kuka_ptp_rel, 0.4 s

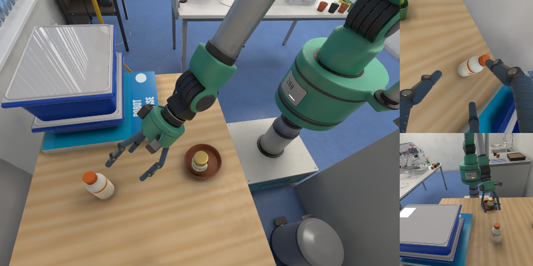R joints -17 22 41 88 -1 -16 91, 857 252 169, 68 21 -70, 67 20 71, 104. Torso joints 163. Camera 746 496 690, -19 -51 -84, -97 21 10

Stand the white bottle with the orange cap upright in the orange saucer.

PTP_REL {A1 0.92, A2 5.38, A3 -2.82, A4 -6.97, A5 -1.06, A6 4.10, A7 0.85}
